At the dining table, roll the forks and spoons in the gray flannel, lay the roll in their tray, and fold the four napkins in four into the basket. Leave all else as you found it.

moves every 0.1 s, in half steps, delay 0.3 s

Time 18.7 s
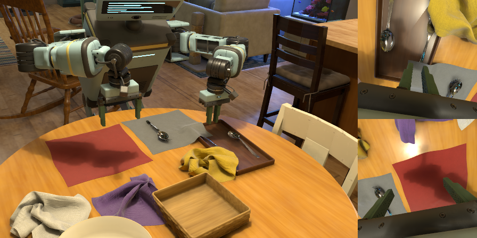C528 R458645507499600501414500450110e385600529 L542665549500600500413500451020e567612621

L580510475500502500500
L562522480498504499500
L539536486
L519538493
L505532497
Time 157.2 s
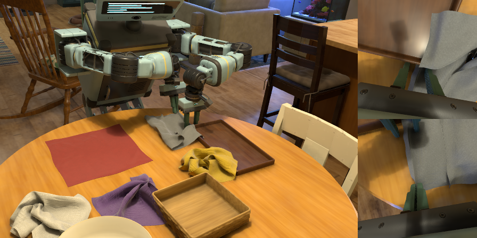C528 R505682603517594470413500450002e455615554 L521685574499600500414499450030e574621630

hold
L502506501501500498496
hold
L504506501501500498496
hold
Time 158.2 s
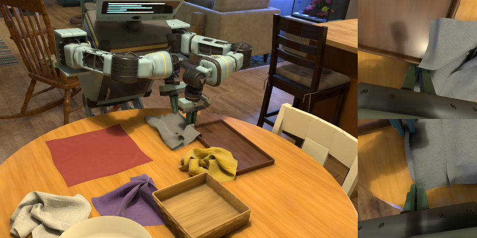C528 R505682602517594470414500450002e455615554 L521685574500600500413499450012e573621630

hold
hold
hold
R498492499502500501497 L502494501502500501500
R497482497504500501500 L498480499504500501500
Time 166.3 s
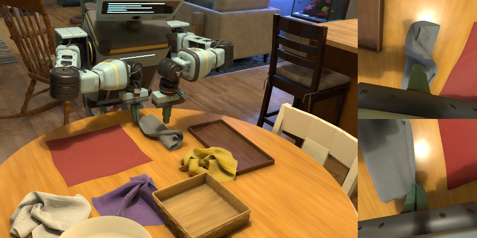C528 R463682578509598485413500450002e409621527 L493668551496600507414500450000e549612604

L471542500507500504500
L485544500
L496540499
L502530499
L502522501
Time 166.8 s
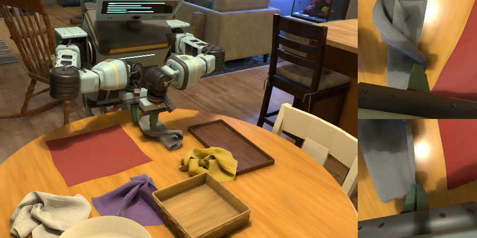C528 R463682578509598485413500450002e409621527 L482674551492599515414500450000e540616598

L500512500
hold
L500500500
hold
L501500498
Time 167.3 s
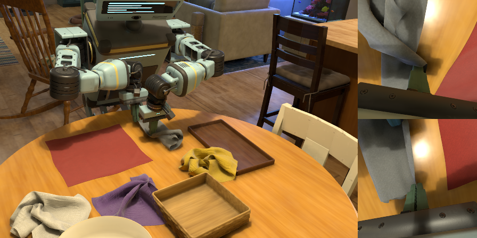C528 R463682578509598485413500450002e409621527 L482681551491598515414500450000e539621598

L505500489499500498500
L510500480495500496500
L515500469491500495500
L518500464491500495500
L520500460491500495500
L520500460489500495500
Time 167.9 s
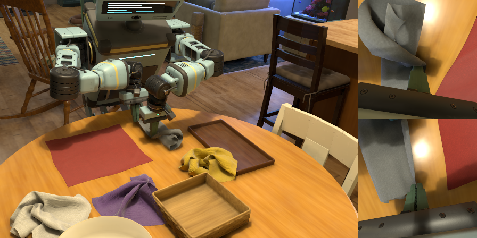C528 R463682578509598485413500450002e409621527 L483681548493599512414500450000e539620598

L519500462489500495500
L519500462491500495500e489490495
L519500462493500496500
L520500460495500496500
L518502459495500496500
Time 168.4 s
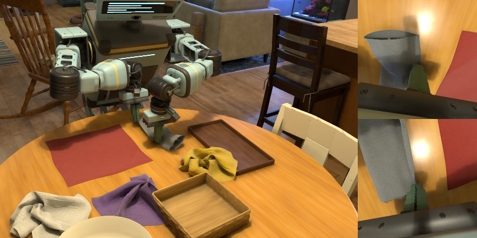C528 R463682578509598485413500450002e409621527 L489682537498600504414500450000e536620597

L517502461493500496500
L517498463493500496500
L518494466493500496500
L513482475
L508468486
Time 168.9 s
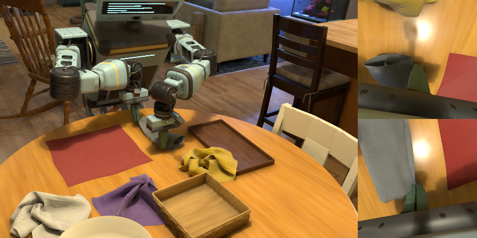C528 R463682578509598485413500450002e409621527 L494682527501600498413500450000e532620595

L504464493
L503470497
L501478498
L500484500
L500492500
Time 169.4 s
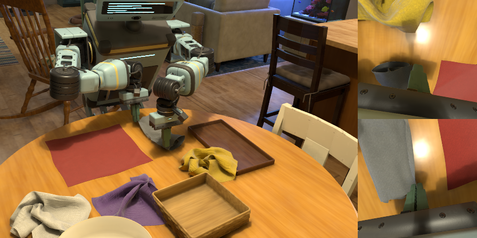C528 R463682578509598485413500450002e409621527 L496675522503600496413500450000e528617594

hold
L500500500
hold
L497500503500500500532
L484500518502500501500e509492505
L471500536505500504500e515490506
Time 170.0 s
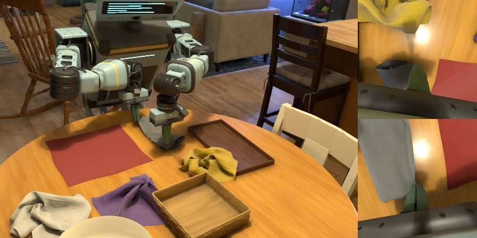C528 R463682578509598485413500450002e409621527 L496672522503600496413500450000e528615594

L464502546507500504500
L464506546
L470512539504500501500
L480514528
L490510514
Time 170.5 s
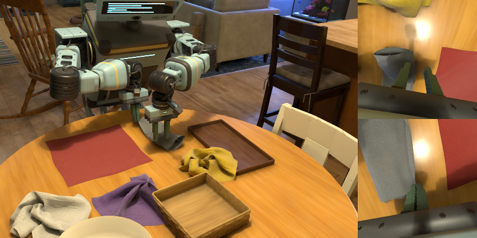C528 R463682578509598485413500450002e409621527 L490673529501600499413500450032e531614595

hold
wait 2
L500510500
L500520500
L502528501
L502532499
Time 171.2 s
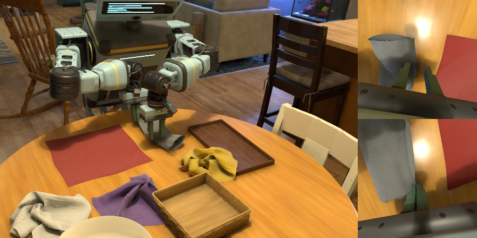C528 R463682578509598485413500450002e409621527 L487675534500600500413501450032e533615595

L502530499
L502526501
L502520501
L502516501
L500508500
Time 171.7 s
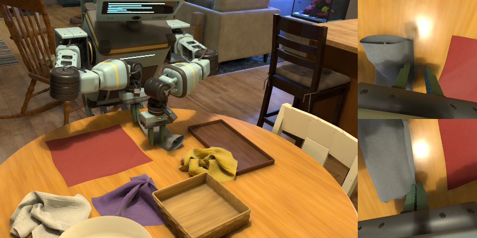C528 R463682578509598485413500450002e409621527 L487682534500600500413501450032e533620595

hold
R501500498
L500506500499500502500
hold
L500506500499500502495
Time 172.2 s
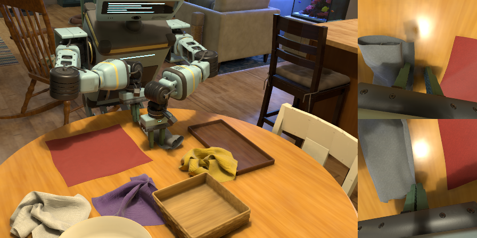C528 R463682578509598485413500450002e409621527 L487685534501600500413501450032e533621595

hold
L500506500500500500495
hold
L498506499499500502495
Le502498501
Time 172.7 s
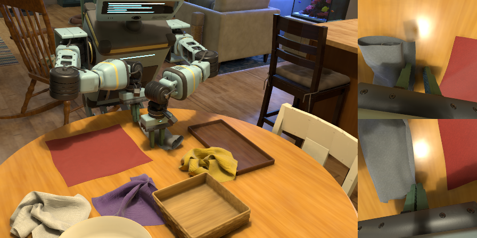C528 R463682578509598485413500450002e409621527 L487684534500600500413500450027e533621595

L500506500500500500495
hold
L498506499500500500496
hold
L498506499499500502497
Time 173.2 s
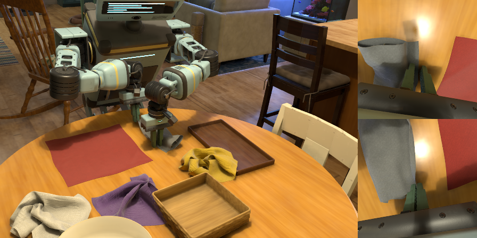C528 R463682578509598485413500450002e409621527 L487685534500600500414500450014e533620595

hold
L500506500502500501497
hold
L499506502500500500500
hold
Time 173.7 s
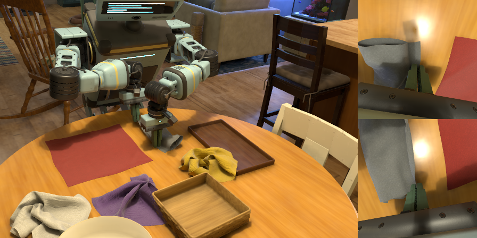C528 R463682578509598485413500450002e409621527 L487685534500600499414500450005e533620595

hold
R498500499 L500502500502500501504
R495500496 L498496499
R491500493 L493490496500500500500
R488500492 L489486495
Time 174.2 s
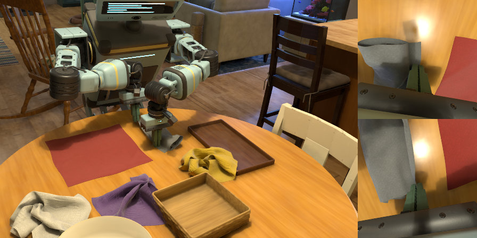C528 R463682578509598485413500450002e409621527 L487685534500600500414500450002e533620595

R482500491 L485490494
R480500490 L486494492
R482500491 L484498489
R482500491e476490497 L482500489
R484500491e478490498 L484500491
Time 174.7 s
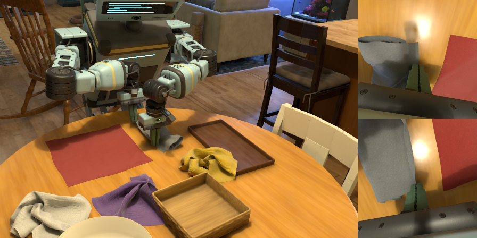C528 R460682577509598485414500450002e405621527 L485682533500600500414500450002e531620594

R486500490 L487500494
R491502493 L491500495
R495502495 L493500494
hold
hold
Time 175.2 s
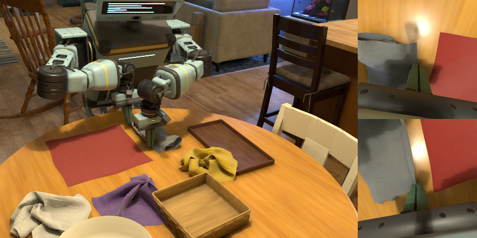C528 R456682574509598485413500450002e398619526 L481682531500600500413500450002e526620593

hold
hold
hold
hold
R502486501 L501486502
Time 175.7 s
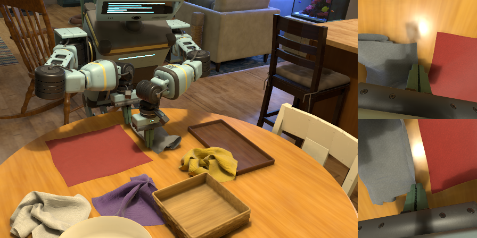C528 R455682573509598485413500450002e397620526 L480682530500600500414500450002e525620592

R503470503 L503472503
R507458506 L507458504
R510454509 L510452507e516468509
R516452511 L518448511
R523452515 L525450513
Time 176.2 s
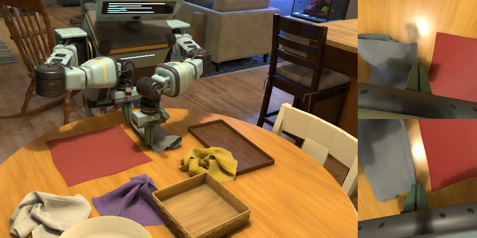C528 R456678574509598485413500450002e397618526 L481678530500600500414500450002e526619593

R529456516 L529456516
R533460517 L532460519
R538466521 L538466521
R541472524 L542472522499500502500
R543478525 L543478525498500506500e554484530
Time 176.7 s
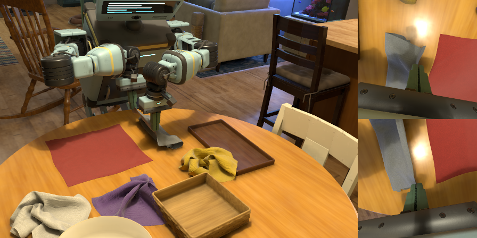C528 R461665577509598485413500450002e404609527 L486665534500600500414500450002e532611595

R543484524e549480518 L542482526496500507500e557490535
R545486525 L545486525496500507500e557498535
R545490525 L545492525495500509500e556504537
R545498525 L545498525495500511500
R545504525 L545502525492500512500
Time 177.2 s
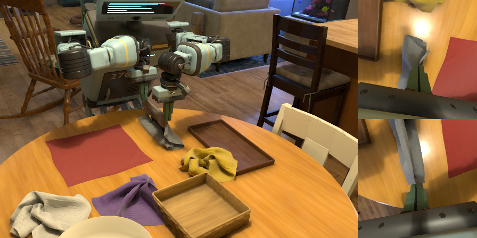C528 R472659584509598485413500450002e418604531 L497659540496600497414496450002e545607602

R543510525 L543508525492500514500
R543514525 L543514525491500516500
R544520523 L543516524491500516500
R542524522 L542520522491500516500
R537530523 L538524521491500516500
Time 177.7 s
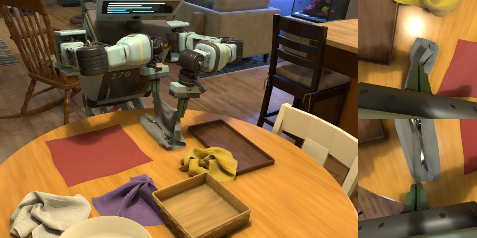C528 R484660591508598485413500450002e431603537 L509659547485598491415483450002e560610614

R536534520 L536526520491500516500e537526552
R533540517 L534530518491500516500
R531544517 L531532517492500514500
R527544516 L525532515492500514500
R523544513 L523528513492500514500
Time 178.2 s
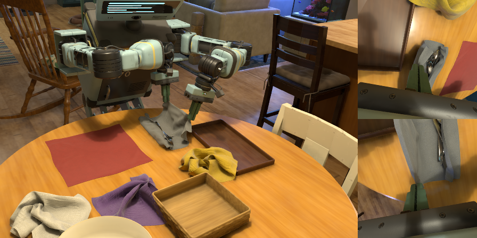C528 R495667596508598485413500450002e442607543 L520665553471594483419466453002e573619628

R518540509 L520524510492500512500
R512536508 L516520509495500509500
R509528505e509510507 L510516507496500507500
R505522504e505506504 L507512504
R503510503 L504506501
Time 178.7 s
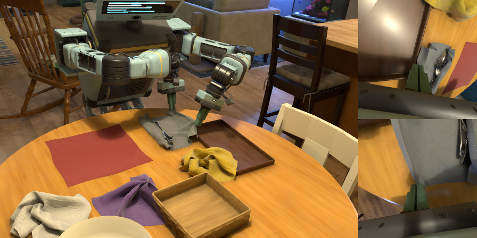C528 R501679600509598485413500450002e449614547 L526673557460588476424453456002e578627640

L502502501499500502500
R500500500
hold
R500500500500500500522
hold
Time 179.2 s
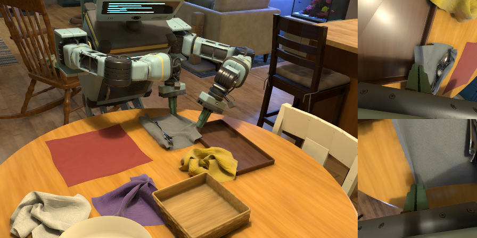C528 R502682601509598485413500450002e450616549 L527675558457587475425450456002e580629643

R502498501
R504498501
R504498501
R503498503
hold
